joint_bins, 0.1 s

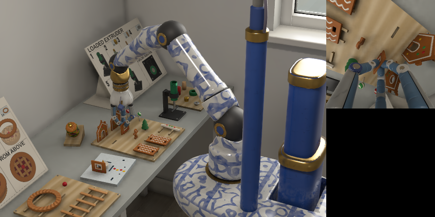R joints 18 42 2 87 -1 51 -16, 566 -154 43, 1 0 -100, 100 1 1, 2, tips 0 -11 146, 6 5 146, -7 5 145. Torso joints 440. Base. Camera -475 1357 1085, 44 -76 -48, -88 -48 -4

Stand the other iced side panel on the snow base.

128 126 128 128 128 130 127 0 128 128 128 128 128 128 128 128 128 128 128 128 128
